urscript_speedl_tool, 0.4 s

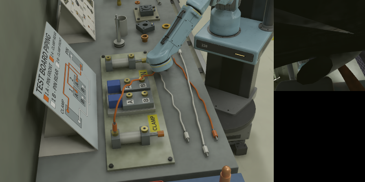R 91 895 1300, 22 58 78, -96 -1 28, 51. Base. Camera 909, -3 63 78, 100 5 0

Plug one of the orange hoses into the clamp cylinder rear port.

speedl(in_tool([0.002, 0.002, -0.004, 0.00, 0.00, 0.00]), a=5)
rq_move(75)
set_base([0.000, 0.000, 0.000])
